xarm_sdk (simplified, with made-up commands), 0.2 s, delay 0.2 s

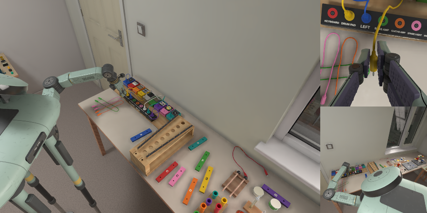R 711 -297 151, 26 -19 -95, -59 -81 0, 11. Base. Camera -392 -653 1108, 71 5 -70, 7 -100 -1
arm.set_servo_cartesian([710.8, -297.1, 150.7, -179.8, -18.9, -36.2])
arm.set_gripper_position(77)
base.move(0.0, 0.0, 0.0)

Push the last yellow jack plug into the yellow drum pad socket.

arm.set_servo_cartesian([806.8, -359.8, 171.0, -179.8, -34.5, -35.3])
arm.set_gripper_position(50)
base.move(-0.1, -0.1, 0.0)
